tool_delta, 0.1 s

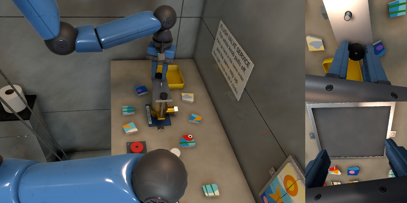R 29 524 165, 0 100 0, -29 0 96, 94. L 59 555 730, 0 100 0, -97 0 25, 27. Base. Camera 722, 4 69 72, 100 -6 0

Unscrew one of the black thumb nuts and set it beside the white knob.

R500500500 L500499499500500445489 B500500500
